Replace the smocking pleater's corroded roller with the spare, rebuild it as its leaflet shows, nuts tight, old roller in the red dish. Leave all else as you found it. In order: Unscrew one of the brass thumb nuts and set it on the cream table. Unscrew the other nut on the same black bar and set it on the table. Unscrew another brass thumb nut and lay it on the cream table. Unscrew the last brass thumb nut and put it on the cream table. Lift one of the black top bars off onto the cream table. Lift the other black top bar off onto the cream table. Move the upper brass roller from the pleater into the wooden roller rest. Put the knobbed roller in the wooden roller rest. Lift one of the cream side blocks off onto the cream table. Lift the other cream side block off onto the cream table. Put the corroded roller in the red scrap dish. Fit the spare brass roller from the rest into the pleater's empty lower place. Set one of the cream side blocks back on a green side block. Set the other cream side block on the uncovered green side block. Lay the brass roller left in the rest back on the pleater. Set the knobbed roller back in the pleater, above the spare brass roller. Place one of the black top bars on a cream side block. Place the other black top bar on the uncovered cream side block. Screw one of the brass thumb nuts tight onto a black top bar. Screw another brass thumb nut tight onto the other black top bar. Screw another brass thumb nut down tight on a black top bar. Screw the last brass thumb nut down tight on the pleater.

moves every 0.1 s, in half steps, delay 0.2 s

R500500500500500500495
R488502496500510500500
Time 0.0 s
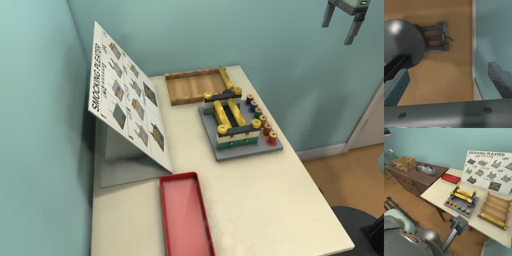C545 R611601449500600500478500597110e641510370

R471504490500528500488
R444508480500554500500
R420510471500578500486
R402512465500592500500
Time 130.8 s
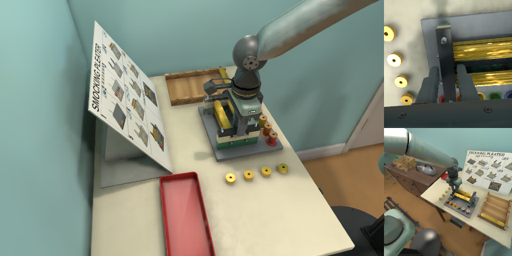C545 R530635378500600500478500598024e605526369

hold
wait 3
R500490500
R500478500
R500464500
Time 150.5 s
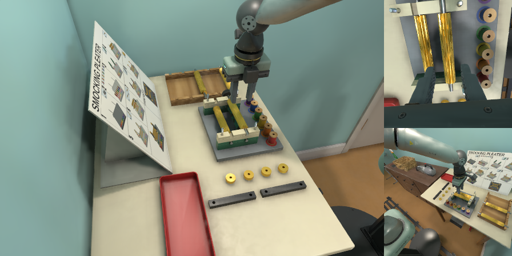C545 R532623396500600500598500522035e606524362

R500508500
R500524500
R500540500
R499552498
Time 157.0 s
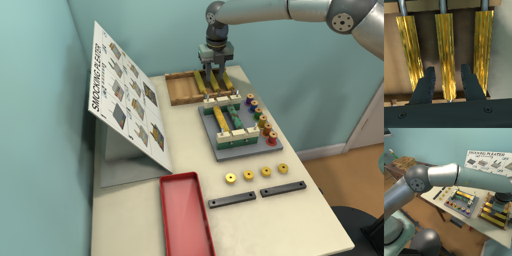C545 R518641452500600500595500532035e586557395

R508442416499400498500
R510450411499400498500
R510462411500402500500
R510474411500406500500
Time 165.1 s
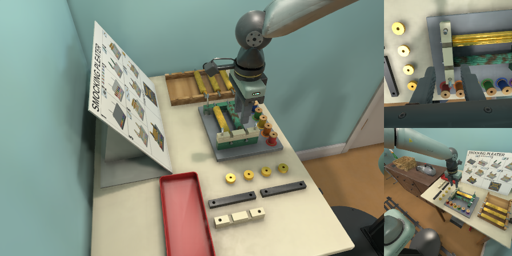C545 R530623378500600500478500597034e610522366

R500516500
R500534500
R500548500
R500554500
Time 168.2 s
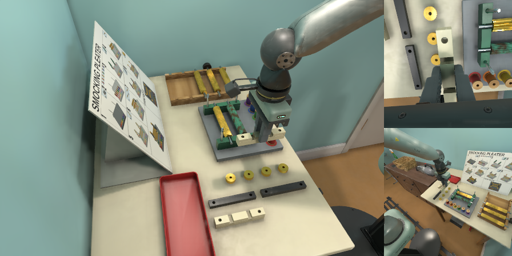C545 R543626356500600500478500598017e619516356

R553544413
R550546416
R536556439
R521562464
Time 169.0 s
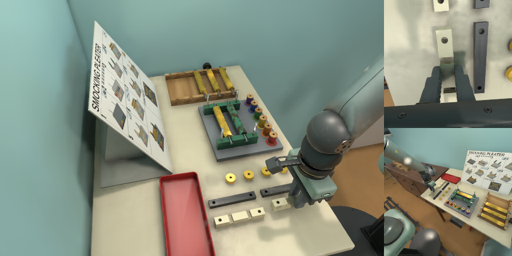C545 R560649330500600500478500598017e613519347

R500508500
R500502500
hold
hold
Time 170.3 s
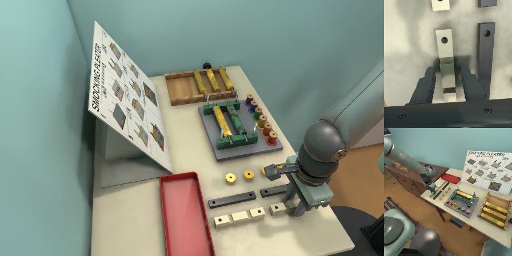C545 R560652330500600500478500598034e611521346

R500476500
R495456508500510500500
R487442529500532500500
R476438554500552500500
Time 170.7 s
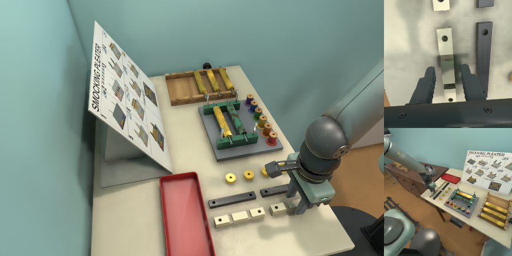C545 R559647330500600500481500598034e615518347

R468440579500564500500
R460444594500568500500
R459448599500568500500
R458452602500568500500
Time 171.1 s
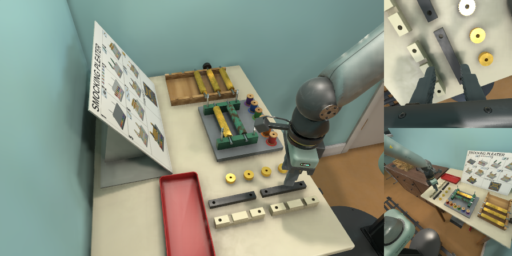C545 R552633346500600500526500597034e621515351

R457458604500568500500
R456468605500568500500
R455480608500568500500
R455490608502566499500
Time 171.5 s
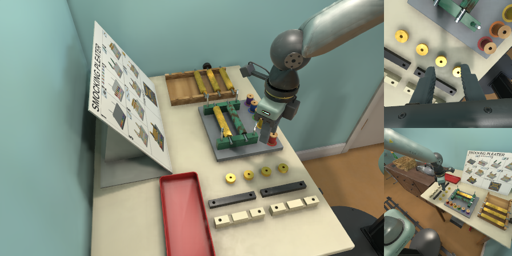C545 R543624369500600500571500571034e618516356

R459498599502562499500
R466500583501552502500
R475500559501536502500
R484500535500520500500
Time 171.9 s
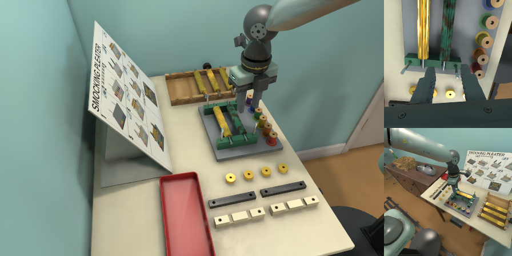C545 R534623391500600500595500531034e609522361

R493500516500508500500
hold
hold
hold
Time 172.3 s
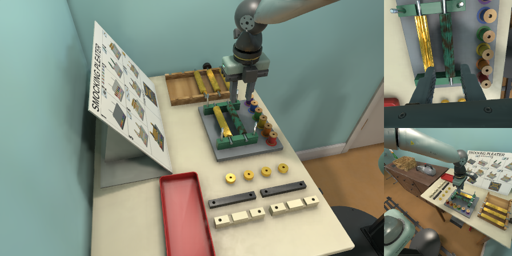C545 R532622396500600500598500522034e606524362

R502516499
R502532499
R500546500
R500554500
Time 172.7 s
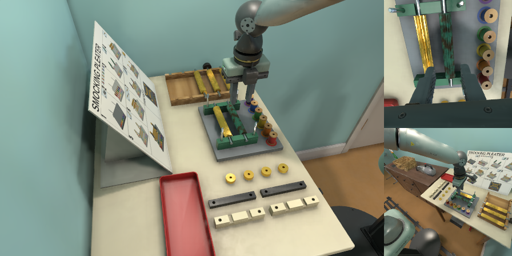C545 R532626396500600500598500522034e605525362

R500558500
R500556500
R500550500
R500542500
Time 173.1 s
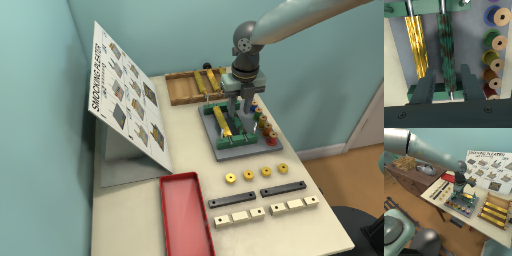C545 R532638396500600500597500522034e600529363

R500530500
R500520500500500500494
R500510500
hold
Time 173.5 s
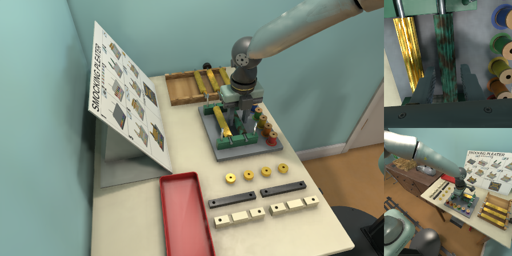C545 R532645396500600500597500522029e597531364

hold
R500500500500500500472
hold
hold
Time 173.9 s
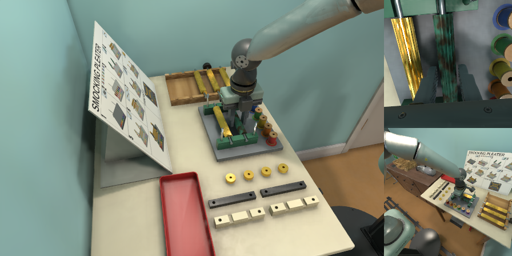C545 R532646396500600500597500522021e596532364

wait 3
R500482500
R500462500
R500442500
R500432500
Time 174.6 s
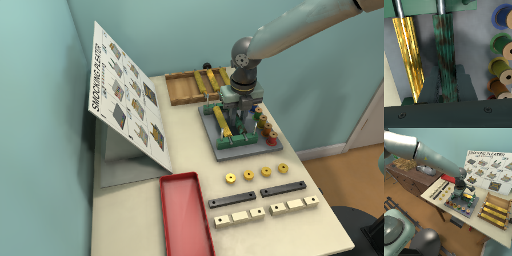C545 R532641395500600500597500522021e598530364

R500430500
R498434497
R492440475500502500500
R486450445
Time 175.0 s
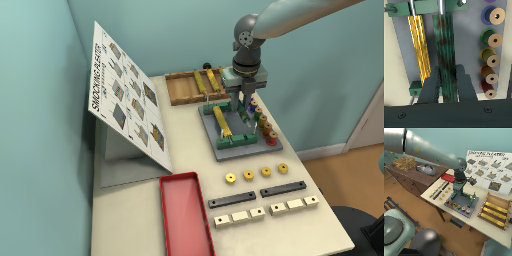C545 R532626395500600500598500522021e604525362

R478470416
R473488395500502500500
R469498386
R470500383501502502500
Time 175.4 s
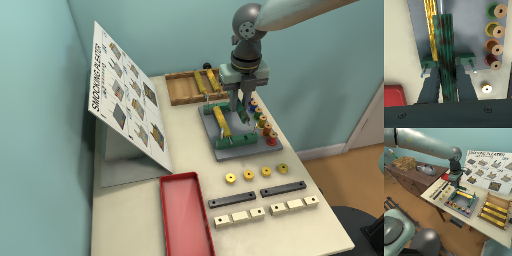C545 R527621375500600500598500520021e606523355

R468500384
R469500386500502500500
R469504386
R472508386500502500500
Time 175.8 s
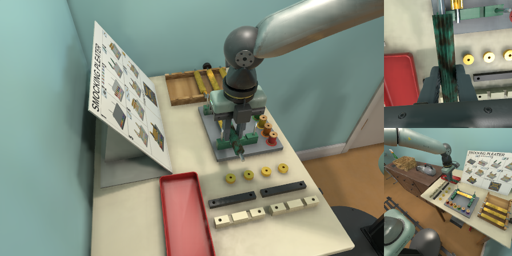C545 R521621353500600500598500519021e603526345

R474512394
R476516409498502501500
R482512434
R487506459
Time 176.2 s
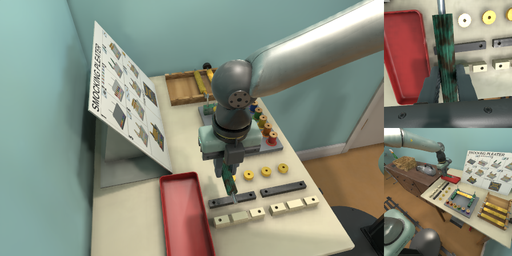C545 R515624329500600500598500518021e599532335

R495502480
hold
hold
hold
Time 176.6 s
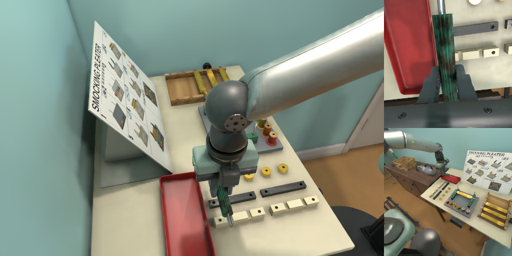C545 R513626324500600500598500517021e597534333

R488508500
R473520498
R454538493
R441548491
R438556490
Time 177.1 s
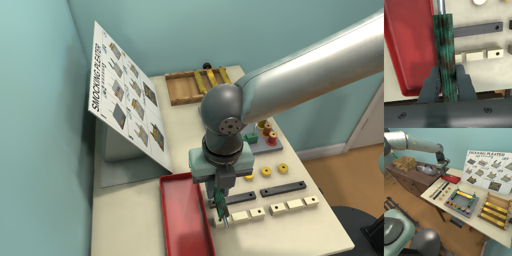C545 R508630323500600500598500517021e592539332

R447556490
R466556494
R485554498
R496544500
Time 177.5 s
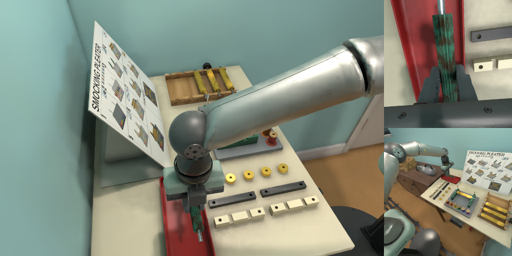C545 R497642321500600500598500517021e581554331

R500532500
R500522500
R500516500
hold
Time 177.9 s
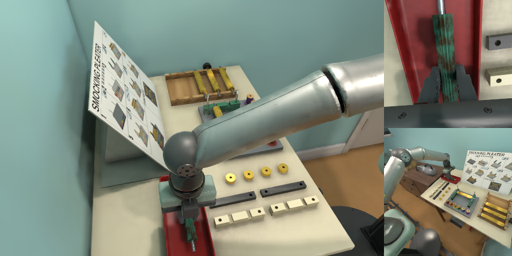C545 R496651321500600500598500517021e579558330

R503500501
hold
hold
R500502500502500499514
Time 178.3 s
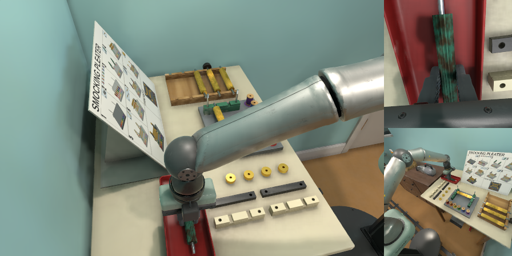C545 R496653321500600500598500517021e579558330

hold
hold
hold
R500498500
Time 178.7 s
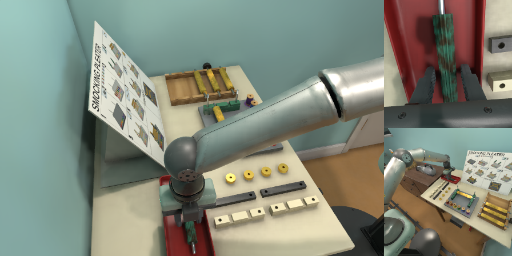C545 R496653321500600500598500517035e579559330

R500492500
R500482500
R500472500
R504462500
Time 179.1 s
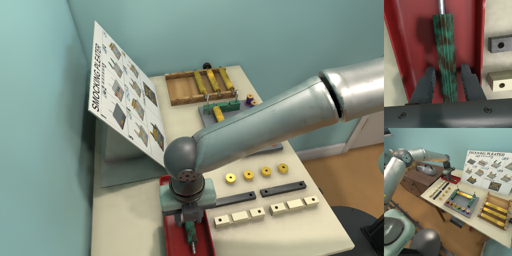C545 R496651321500600500598500517035e579558330

R526448505
R555438509
R584438515e568404516
R603446520
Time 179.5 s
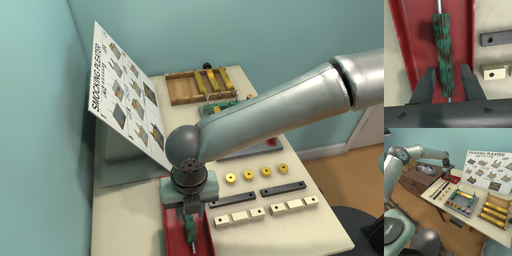C545 R502640322500600500598500517035e586547331

R610450532
R602454546
R574460577499498498500
R545470606
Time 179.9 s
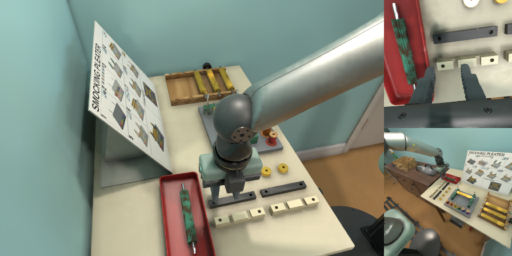C545 R522630328499600500598501518035e604527336

R519480621
R505484625
R499488627
R499492627
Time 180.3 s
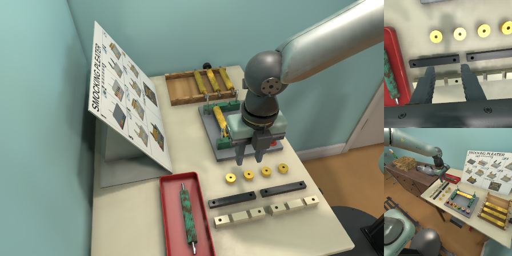C545 R531624351500600500598500519035e610521346

R500496626
R499498627
R500500628
R500500626501498502500
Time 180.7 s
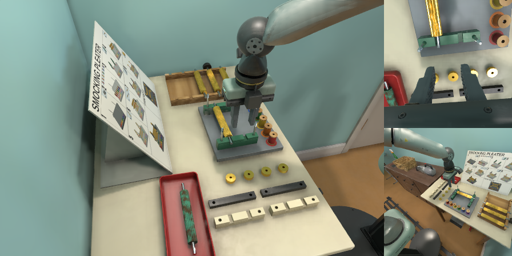C545 R531623379500600500598500518035e607523357

R500500626
R500500626
R499502627
R500504626
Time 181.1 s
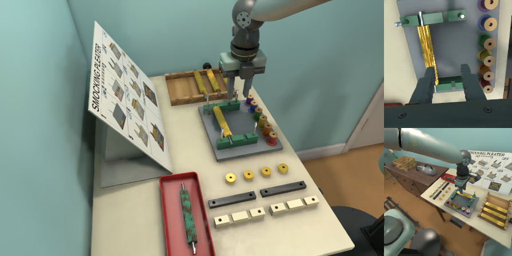C545 R531623410500600500598500519035e602527368

R500512626
R500520621
R500526614502498499500
R499528600
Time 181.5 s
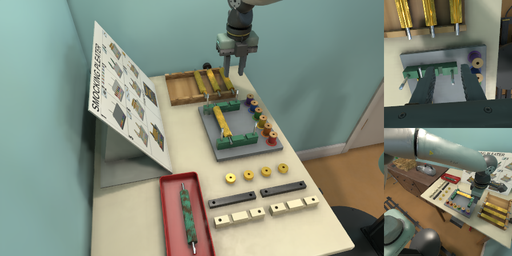C545 R531624434500600500598500519035e596537383

R500524574
R500516547
R499508522
hold
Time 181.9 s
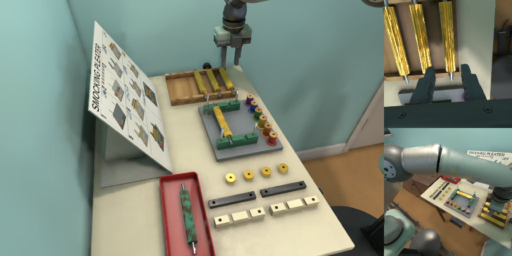C545 R531630455500600500598500520035e593547394

hold
hold
hold
R500518500
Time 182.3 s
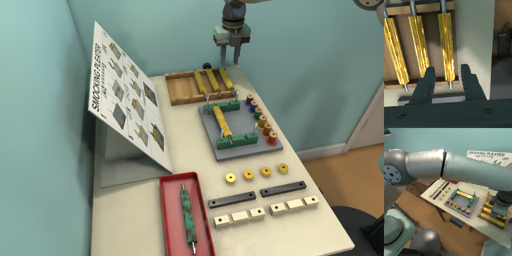C545 R531630455500600500598500520035e593547394

R500538500
R500554500
R500560500
R500560500
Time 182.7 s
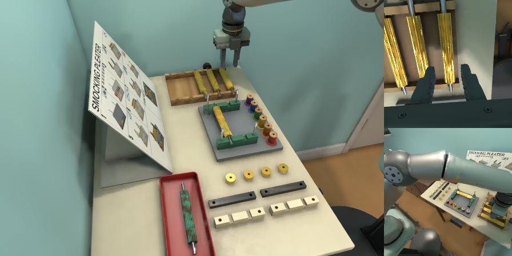C545 R530636455500600500598500520035e591550395

R500552500
R500538500
R500524500500500500493
R500512500
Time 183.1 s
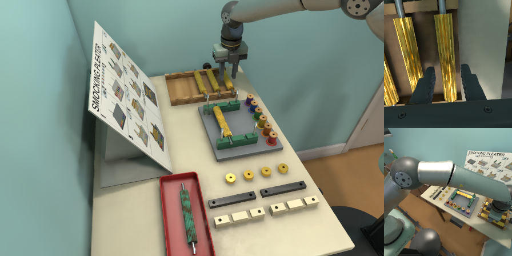C545 R531649456500600500598500520035e589554397

hold
hold
R500498500500500500472
hold
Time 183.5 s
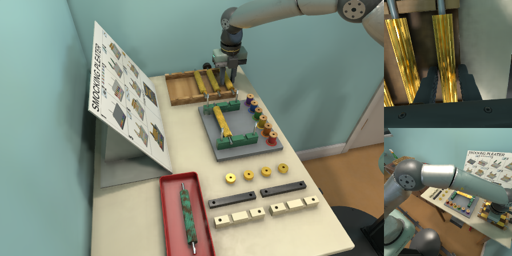C545 R531650456500600500598500520028e589555397

hold
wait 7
R500486500
R500472500
R500456500
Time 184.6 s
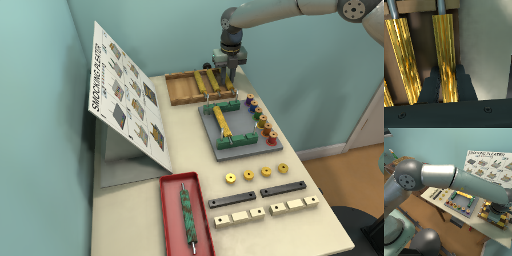C545 R531649456500600500598500520021e589554397

R500444500
R501422497
R501406490
R502404460
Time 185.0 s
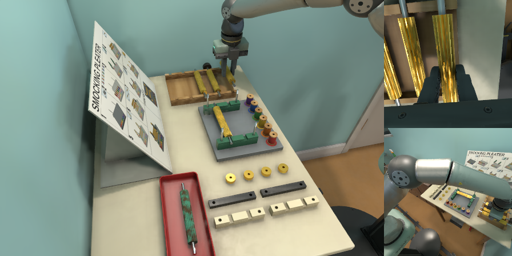C545 R531638455500600500598500520021e591549395

R503418424500498500500
R505450395
R507480382
R507496375
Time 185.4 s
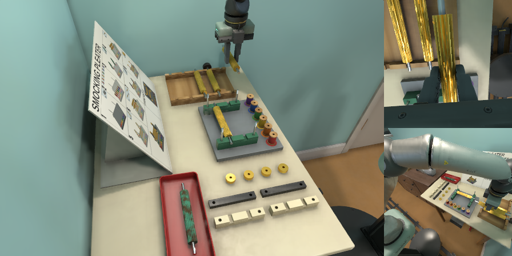C545 R531621437500600500598500521021e597536384

R508498372
R508498372500498500500
R507498375
R507496386
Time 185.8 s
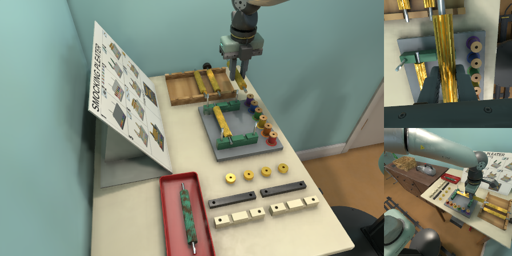C545 R533621409500600501598500522021e604526369

R504498405
R503498431
R502498457
R502498476
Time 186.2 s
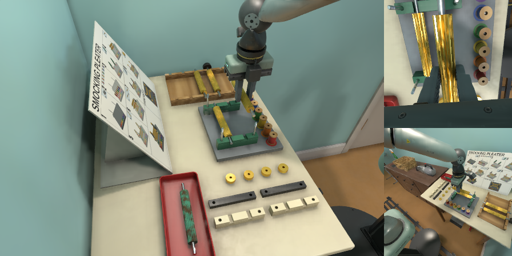C545 R534621390500600501598500522021e609522359

R501496486
hold
R500498500
hold
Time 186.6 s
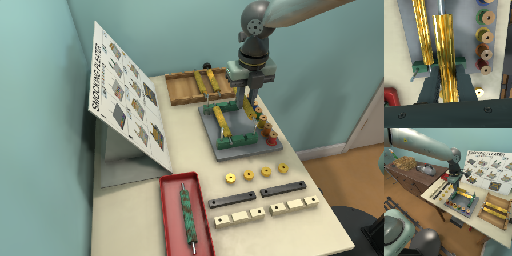C545 R534621388500600500598500522021e609521358

hold
R498504515
R493514532
R491534540
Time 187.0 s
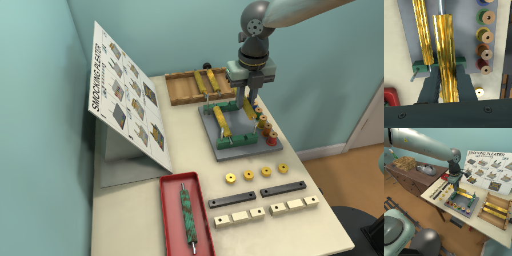C545 R534621389500600500598500522021e609522359

R493550535
R493556520
R499552505
R502540499
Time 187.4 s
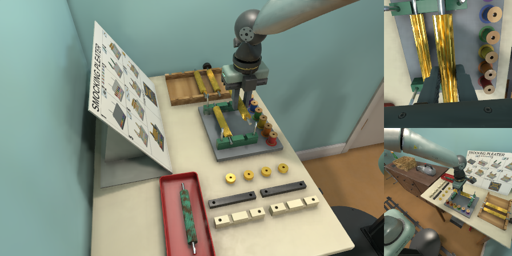C545 R532632396500600500598500522021e602526362

R500528500
R500522500
R500522500
R502522499
